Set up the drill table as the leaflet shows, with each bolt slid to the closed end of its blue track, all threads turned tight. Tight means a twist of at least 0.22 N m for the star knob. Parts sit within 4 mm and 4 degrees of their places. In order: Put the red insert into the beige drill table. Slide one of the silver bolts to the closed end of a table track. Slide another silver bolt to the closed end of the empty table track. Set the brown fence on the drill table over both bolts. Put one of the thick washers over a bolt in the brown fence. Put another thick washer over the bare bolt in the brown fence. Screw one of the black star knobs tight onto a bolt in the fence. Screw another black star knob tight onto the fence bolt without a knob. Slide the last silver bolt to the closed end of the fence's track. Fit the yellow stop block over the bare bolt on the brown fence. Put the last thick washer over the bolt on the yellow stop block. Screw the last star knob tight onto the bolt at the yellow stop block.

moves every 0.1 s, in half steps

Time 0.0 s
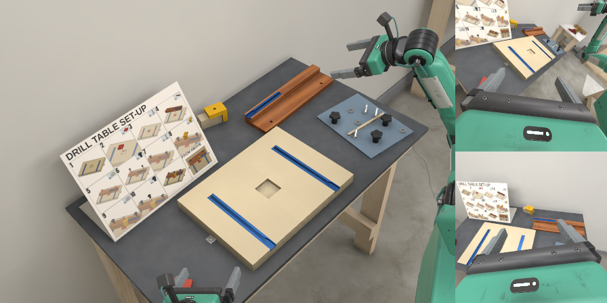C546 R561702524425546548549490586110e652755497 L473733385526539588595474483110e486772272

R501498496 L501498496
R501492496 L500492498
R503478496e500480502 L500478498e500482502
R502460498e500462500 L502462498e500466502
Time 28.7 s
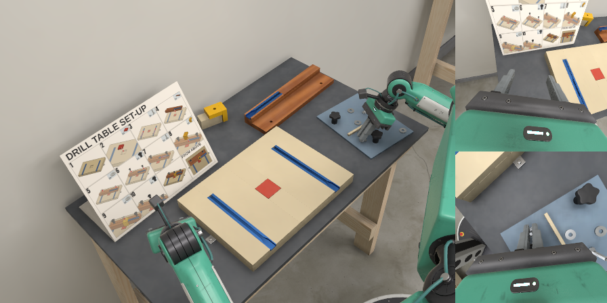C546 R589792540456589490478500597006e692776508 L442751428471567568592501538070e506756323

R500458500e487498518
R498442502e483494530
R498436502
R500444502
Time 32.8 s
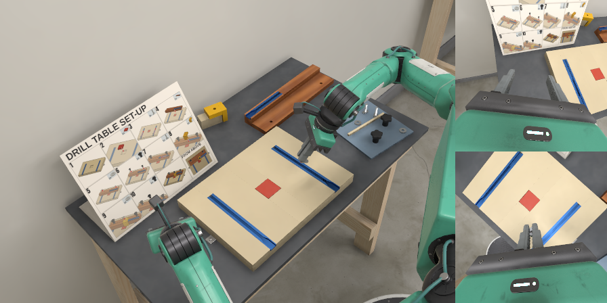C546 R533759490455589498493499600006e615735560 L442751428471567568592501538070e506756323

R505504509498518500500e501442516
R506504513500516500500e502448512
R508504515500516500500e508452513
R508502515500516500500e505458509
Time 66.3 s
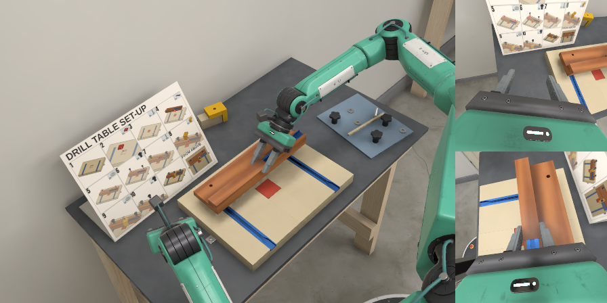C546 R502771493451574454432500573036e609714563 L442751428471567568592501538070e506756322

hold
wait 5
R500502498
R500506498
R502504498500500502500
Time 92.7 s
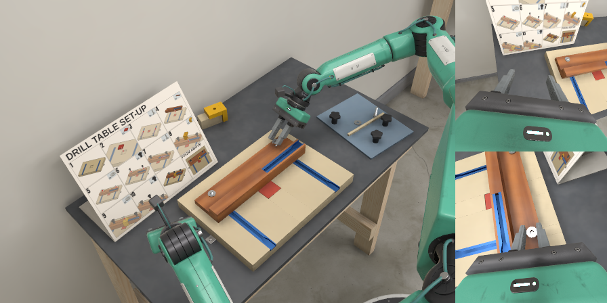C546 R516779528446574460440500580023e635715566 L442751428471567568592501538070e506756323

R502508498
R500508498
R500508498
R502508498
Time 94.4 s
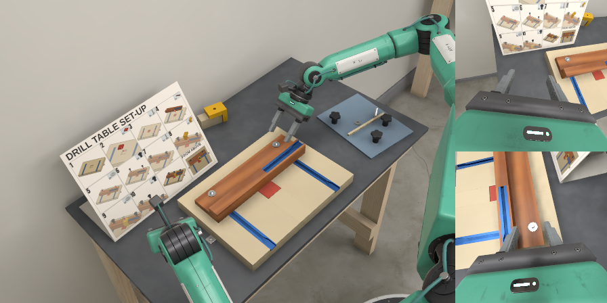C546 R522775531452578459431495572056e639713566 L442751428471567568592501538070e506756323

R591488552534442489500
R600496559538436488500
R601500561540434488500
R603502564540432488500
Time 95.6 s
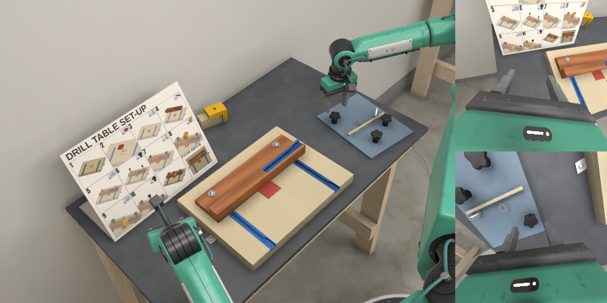C546 R571780564499600500408499461056e663707562 L442751428471567568592501538070e506756323

hold
hold
hold
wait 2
R502522500500502500494
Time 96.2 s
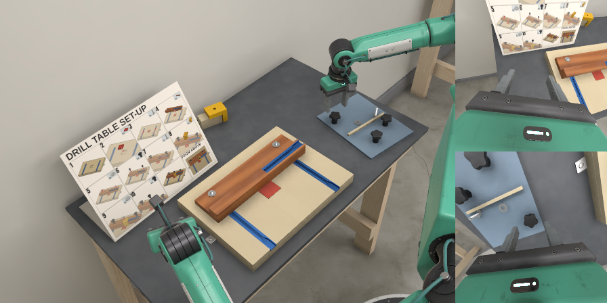C546 R571780564499600500408499462056e663707562 L442751428471567568592501538070e506756323

R504546503
R504550501
R503540496502500500500
R503522494
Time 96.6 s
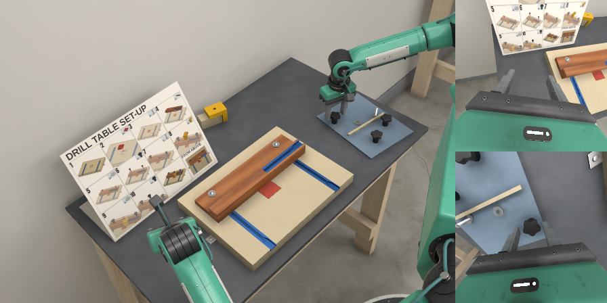C546 R571790565499600500407500462050e661708563 L442751428471567568592501538070e506756323

hold
hold
R500498498500500500460
R500498498500500500460
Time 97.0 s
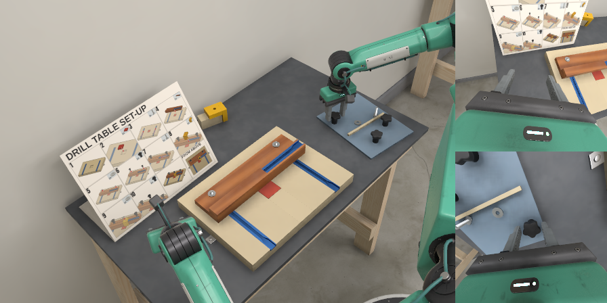C546 R571790564499600500407500462037e661709563 L442751428471567568592501538070e506756323

R500498498500500500460
R502496498500500500490
R502496498500500500490
R500498498500500500490
R500498498
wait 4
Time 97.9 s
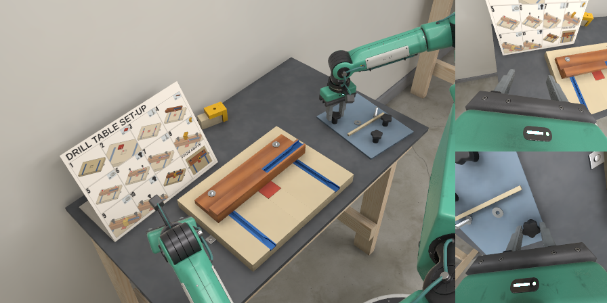C546 R571790564500600500407500462037e661709563 L442751428471567568592501538070e506756323

R499470496
R491440490500498500500
R466426472500490500500
R439430449500480500500e442498517
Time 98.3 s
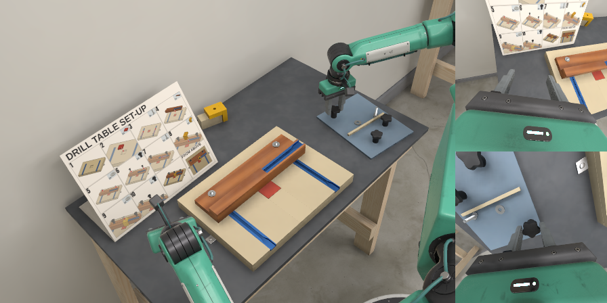C546 R568781562499600500409499460037e660708563 L443751428471567568592501538070e506756323

R416444433500474498500e414498520
R407460428500472500500e396500517
R405476425500472500500e389502512
R405484423500472500500
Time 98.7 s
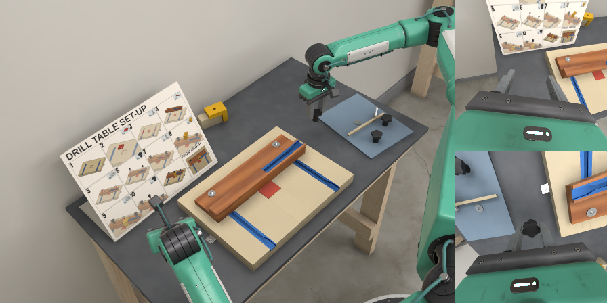C546 R549772547500600500418500442037e640708566 L442751428471567568592501538070e506756323

R406488421500472500500
R404492421500470502500
R403494423500470502500
R405494423500472500500
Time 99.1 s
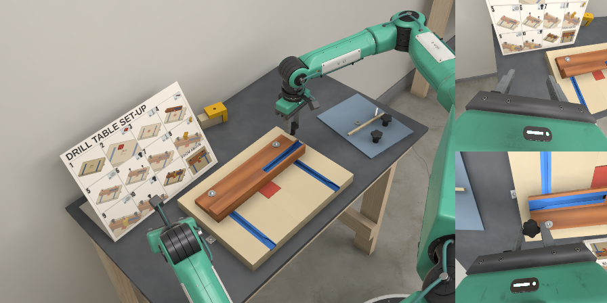C546 R528770531500600500433500426037e615709564 L442751428471567568592501538070e506756323

R403492423500470500500e380498468
R403492423500470502500
R403492423500472502500
R403492423500472502500
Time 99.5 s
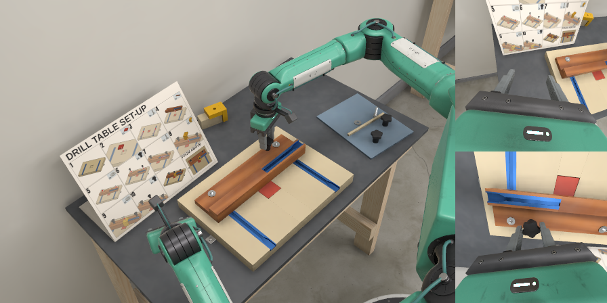C546 R507769514501600500450500413037e591709556 L442751428471567568592501538070e506756323

R405494423502470502500
R405494423502470502500
R403494425500470502500
R403494425500470502500
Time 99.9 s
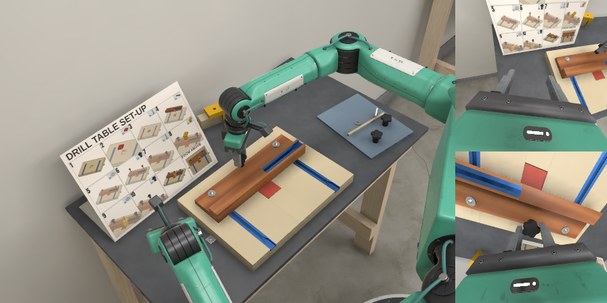C546 R487768498500600500471500404037e569709541 L442751428471567568592501538070e506756323

R407496426500472500500
R412500431500474500500
R432506448500480502500
R455510466500486502500
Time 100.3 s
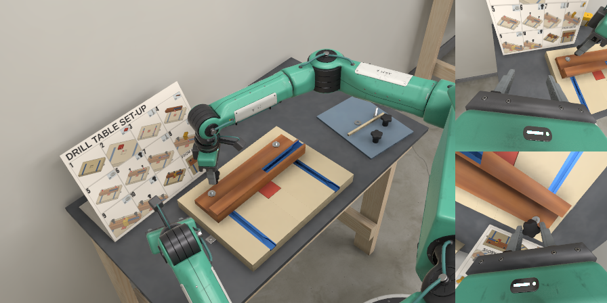C546 R468769483501600500489500401037e553710523 L442751428471567568592501538070e506756322

R480508487500492502500
hold
hold
hold
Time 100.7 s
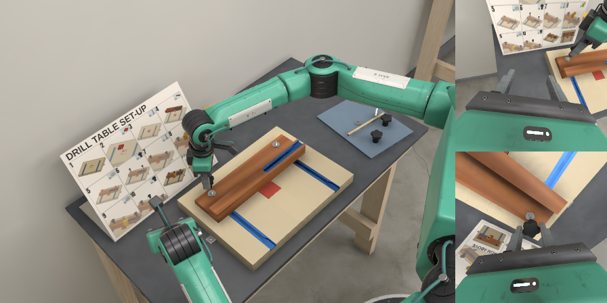C546 R465770481500600500493500400037e550711520 L442751428471567568592501538070e506756322

hold
hold
R504498501
R506498503
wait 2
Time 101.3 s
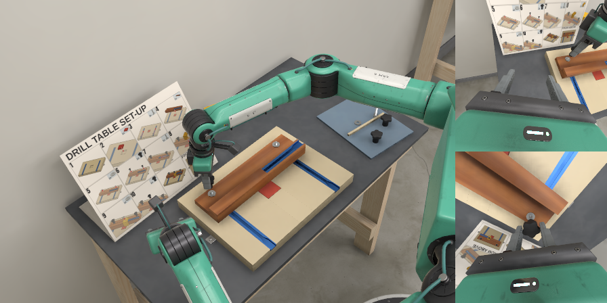C546 R466770481500600500493500400037e551711520 L442751428471567568592501538070e506756322

hold
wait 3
R506510501
R508520499502500502500
R508522501
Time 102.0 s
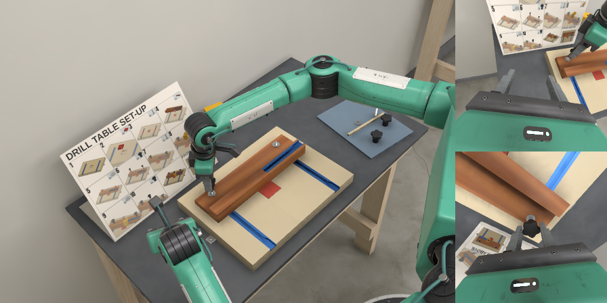C546 R466773481500600500493500400037e551712521 L442751428471567568592501538070e506756322

R506514501
R504506501
hold
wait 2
R502500500
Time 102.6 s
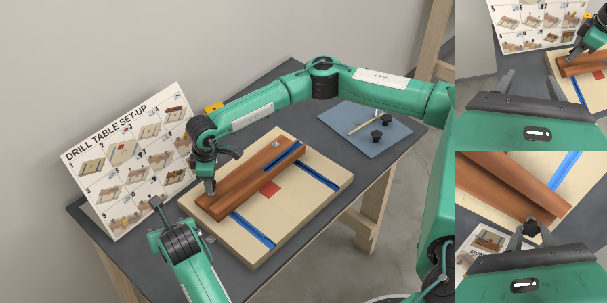C546 R467775481499600500493500400037e551713521 L442751428471567568592501538070e506756322

R502502500
R504506501
R504506501
R502506500
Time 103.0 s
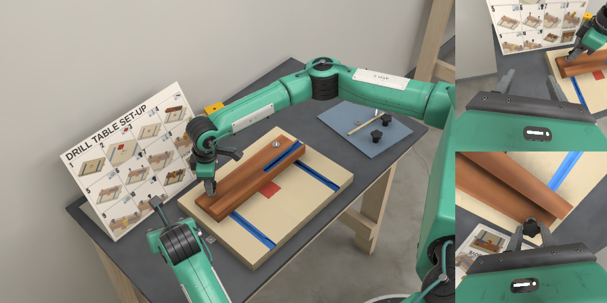C546 R467776481500600500493500400037e551714521 L442751428471567568592501538070e506756322

R502506500
R502506500
hold
R502498500
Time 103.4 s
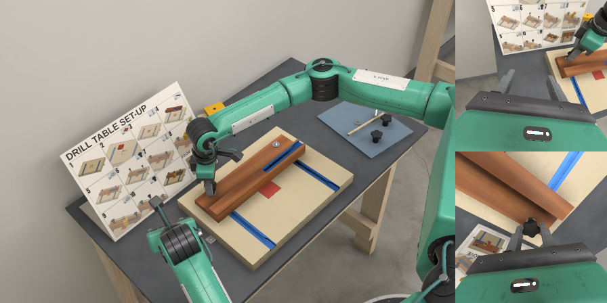C546 R467777481499600500493500400037e551714520 L442751428471567568592501538070e506756322

hold
hold
hold
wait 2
R502498502500546500500
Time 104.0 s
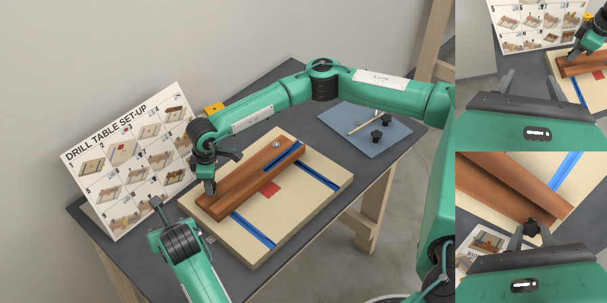C546 R467777481500600501489500401037e551714520 L442751428471567568592501538070e506756323

R502498502500594502500
R502498502500612502500
R502498500500612502500
R502498500500612502500
